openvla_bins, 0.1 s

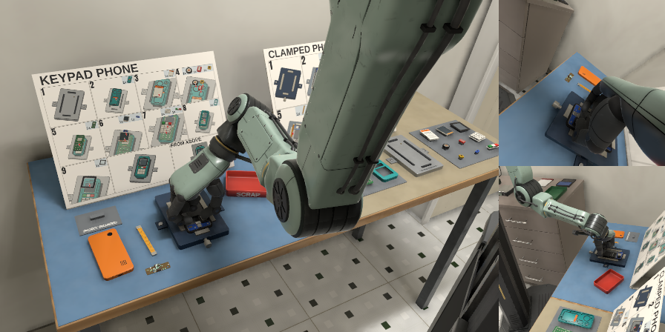R -117 119 929, -7 79 60, -89 23 -40, 7, tips 22 38 128, 24 76 130, 8 53 89, -13 48 79. Camera 682, 7 -80 -60

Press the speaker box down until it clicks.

128 130 129 128 128 128 18 128 128 128 128 128 128 128 128 128 128 128 128
